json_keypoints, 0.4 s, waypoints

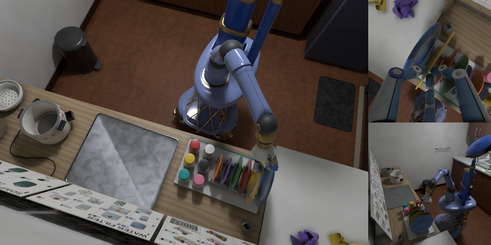R 544 369 229, 37 32 -87, 19 -95 -27, 8, tips 0 -15 143, 8 7 142, -9 6 141. Base. Camera 847 146 1282, -32 -14 -94, -42 91 1
{"arm": {"points": [500.3, 331.0, 333.6, 541.7, 382.6, 232.5, 547.1, 356.0, 225.0], "thumb": [0.0, -14.8, 143.0], "index": [8.2, 6.8, 141.6], "middle": [-9.0, 6.0, 141.5]}, "base": [0.0, 0.0, 0.000]}

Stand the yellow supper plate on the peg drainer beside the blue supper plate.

{"arm": {"points": [490.6, 330.5, 372.6, 530.0, 392.2, 274.4, 539.3, 345.5, 261.2], "thumb": [0.0, -23.4, 146.7], "index": [19.7, 11.0, 145.7], "middle": [-19.5, 11.3, 145.7]}, "base": [-0.1, 0.2, 0.000]}
